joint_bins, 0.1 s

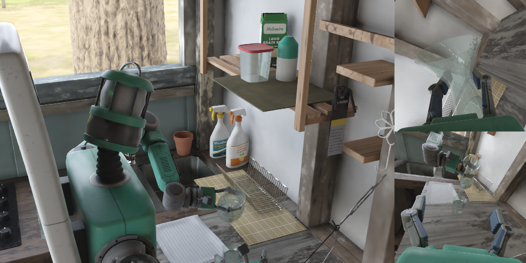R joints 90 58 60 134 93 -12 -24, 378 -75 191, 25 95 -18, 97 -26 0, 116. L joints 91 49 57 138 -23 74 60, 499 174 200, 95 -30 -13, -28 -57 -77, 37. Torso joints 471. Base. Camera -143 -1011 1030, 35 85 -39, 92 -39 0

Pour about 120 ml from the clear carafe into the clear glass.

128 128 128 128 128 128 128 255 131 133 131 129 131 120 139 2 127 128 128 128
